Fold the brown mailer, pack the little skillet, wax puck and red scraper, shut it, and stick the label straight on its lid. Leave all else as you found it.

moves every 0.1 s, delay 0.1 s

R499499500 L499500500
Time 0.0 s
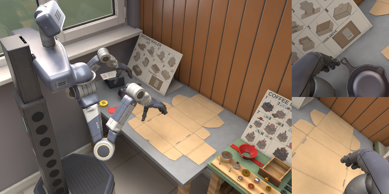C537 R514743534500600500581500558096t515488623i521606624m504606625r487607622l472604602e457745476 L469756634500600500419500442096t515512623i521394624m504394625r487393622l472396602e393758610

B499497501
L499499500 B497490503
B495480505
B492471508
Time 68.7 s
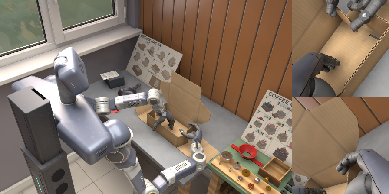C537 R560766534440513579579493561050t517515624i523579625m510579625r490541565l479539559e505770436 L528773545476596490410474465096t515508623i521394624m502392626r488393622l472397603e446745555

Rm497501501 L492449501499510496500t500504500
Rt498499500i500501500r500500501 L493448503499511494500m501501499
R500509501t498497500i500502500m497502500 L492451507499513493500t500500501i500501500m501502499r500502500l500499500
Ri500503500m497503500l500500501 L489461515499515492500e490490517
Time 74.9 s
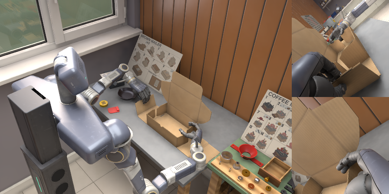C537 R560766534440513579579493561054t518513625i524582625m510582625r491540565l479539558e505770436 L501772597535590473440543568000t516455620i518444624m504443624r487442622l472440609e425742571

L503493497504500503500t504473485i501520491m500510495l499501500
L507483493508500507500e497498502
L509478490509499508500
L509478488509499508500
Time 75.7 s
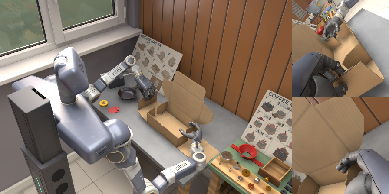C537 R560766534440513579579493561055t518513625i524582625m510583625r491540565l479539558e505770436 L508757589516599495435515574000t517457621i528446624m503444624r487443621l472440610e428738573

L515486482508500507500
L516488482507499506500i491517492l501504499
L516490481507499506500
L517492481508500506500t503470483i493518490
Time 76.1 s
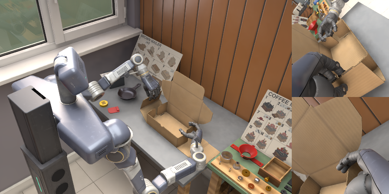C537 R560766534440513579579493561055t518513625i524582625m510583625r491540565l479539558e505770436 L514752582505600507434498575000t516456621i523445624m503444624r487442622l472439610e435733572

L518494481508500507500
L518496481507499506500
L507500493503499502500
L492504510497499496500
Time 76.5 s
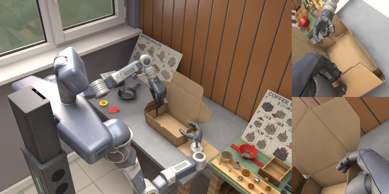C537 R560766534440513579579493561055t518513625i524582625m510583625r491540565l479539558e505770436 L519750575497599516435485574000t516456621i519445624m503444624r487442622l471439610e441729570

L484506520493499493500
L482507522492500493500t504474486i500517492r501503499
L488505515494500495500t502487495i500508497m501504498r500501500l501501500
L496502506t500501500i501500500m500499500r500499500l500499500
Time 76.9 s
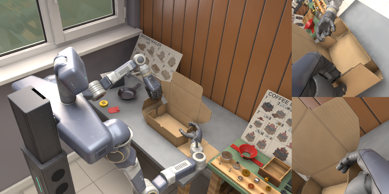C537 R560766534440513579579493561055t518513625i524582625m510583625r491540565l479539558e505770436 L513753583506600506434499575000t515457621i517445624m503444624r488443622l472441610e434734572

Lt501501500i502498500m500498500r500498500l500497500
Lt500502500i501497500m500497500r500497500l500497500
Lt500503500i500496500m500496500r500496500l500495500
Lt500508501i501494501m500495501r500495500l500493500
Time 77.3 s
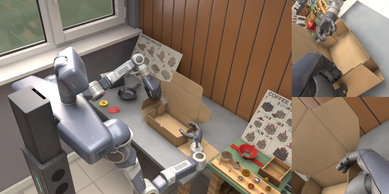C537 R560766534440513579579493561055t518513625i524582625m510583625r491540565l479539558e505770436 L513753583506600506434499575004t516460622i519441624m503440624r487439622l471437610e434734572

Lt500509502i501496501r500496500l501496499
Li501497501
Lt499509501i501494500m501494500r500494500l501495500
Li501494500m501494500l500495500
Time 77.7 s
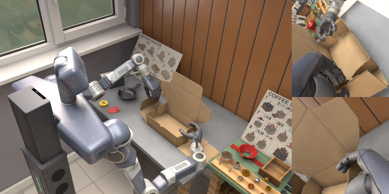C537 R560766534440513579579493561055t518513625i524582625m510583625r491540565l479539558e505770436 L513753583506600506434499575020t515470624i520436625m503435625r487434622l472432609e434734572

hold
hold
Lt500501500
hold
hold
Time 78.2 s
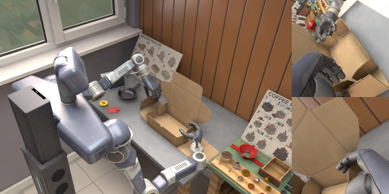C537 R560766534440513579579493561055t518513625i524582625m510583625r491540565l479539558e505770436 L513753583506600506434499575029t515475624i521431625m504431625r487430622l472428609e434734572

L493481508t500502500i500497500m500498500r500498500l500498500e497488508
L485465517499499499500t500505500i500495500m500495500r500495500l500496500
L477473527496496496500t500513500i500487500m500487500r500488500l500488500
L471491534493494493500t500504500i500496500m500496500r500496500l500496500
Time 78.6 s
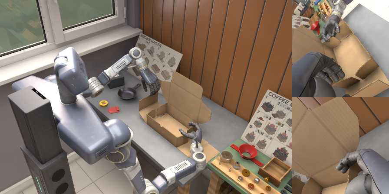C537 R560766534440513579579493561055t518513625i524582625m510583625r491540565l479539558e505770436 L507743590509600504432503573041t515481624i521425625m504425625r487424622l472422609e431729576

L467502539491493491500t500509500i500492500m500492500r500492500l500492500
L469507537491493490500t501514500i500487500m500487500r500486500l500487498
L481506522494495494500
hold
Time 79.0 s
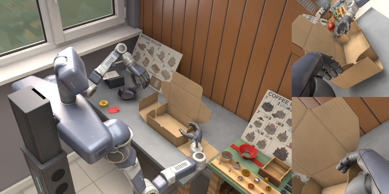C537 R560766534440513579579493561055t518513625i524582625m510583625r491540565l479539558e505770436 L495744604522597493427521565070t515495624i521411626m504411625r487410622l472408608e422733578

Lt500503500
hold
hold
hold
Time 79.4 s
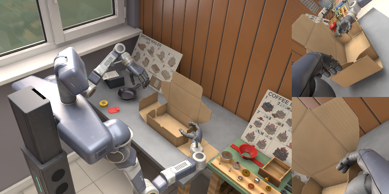C537 R560766534440513579579493561055t518513625i524582625m510583625r491540565l479539558e505770436 L495744604521597493427521565075t515498624i521409625m504409625r487407622l472406607e422733578

Rm498500500 L503514499498500497500i500499500m500499500
Rl500500501 L505528499496499495500t500501500
Ri500499500m498499500r500500501 L505532499495498494500
R499509500499500502500m495500500 L506530498494498494500t500499500i500501500m500501500r500501500l500501500
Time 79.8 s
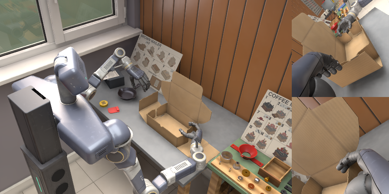C537 R560766534440513579579493561055t518513625i524582625m511583625r491540565l479539559e505770436 L497754604528595488427529562076t515499624i521408625m504408625r487407622l472406607e421739575

Rt497507499i500497500m495497500 L509527493494499493500
Rt498513498i499494499m495494499r500500497l500500497 L513521486493499491500t500497500i500503500m500503500r500503500l500502501
Rt498515497i499492499m495492499l501500497 L516515481492500490500t500492501i500504500m500502500e500516488
Rt498506499i499496500m496494500 L517510478491501489500t500497500i500503500m500503500r500502500l501502501
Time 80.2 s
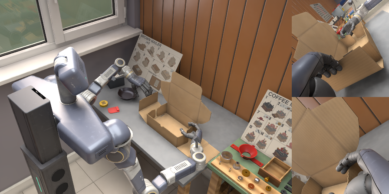C537 R560766534440513579579493561039t518523623i523576625m510579624r491540563l479539557e505770436 L503763598540589478432545558070t515496624i521411625m504410625r487410622l472408608e421746570

Rt497498500i500500501m496497500r500500497l501501498 L518506476490501489500t500491500i500503500r500502500
Rt497494501i500503500m496499500l500500498 L519503475490502489500t500491500i500504500m500503500l500502501
Rt497493501r500500497l500500498 L519502475492503491500t500502500i500499500m500501500l500501500
Rt497494501i500503500m497502501r499501499l500501499 L519502476495504494500
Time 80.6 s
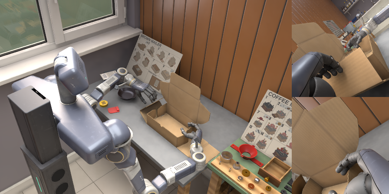C537 R560766534440513579579493561041t519521624i523577625m510577624r491540560l479539555e505770436 L511765587553577465442563552059t515488625i521415625m504413625r487412622l472410609e424751564

Rt497495501l500501500 L520501475499505499500i500496500
Rt496496500r500501501l500500501 L520501474503505503500i500497500m500499500
Rt496496500i500502500r500500502l500499502 L519502476508505507500
Rm496501500r500500502 L518504478512505510500t500499500m500501500r500502500l499499499
